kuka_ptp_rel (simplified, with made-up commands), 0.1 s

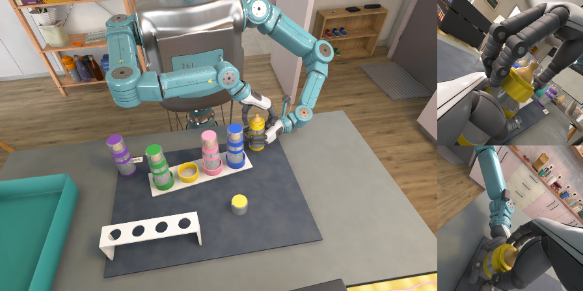R joints 95 6 -91 97 71 -55 23, 421 139 125, 0 -1 -100, 30 95 -1, 60, tips 15 9 124, 22 84 125, 4 84 125. L joints 42 55 -66 98 160 -38 -30, 407 98 70, -43 -89 -15, -90 44 0, 3, tips 14 -30 120, 19 -54 122, 5 -41 115. Torso joints 258. Base. Camera 1061 -136 734, -68 14 -72, 25 97 -5

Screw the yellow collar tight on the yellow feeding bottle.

R: PTP_REL {A1 -1.32, A2 -1.07, A3 1.75, A4 -4.20, A5 7.47, A6 -2.12, A7 -15.23}
R: GRIP(60.7)
L: GRIP(0.0)
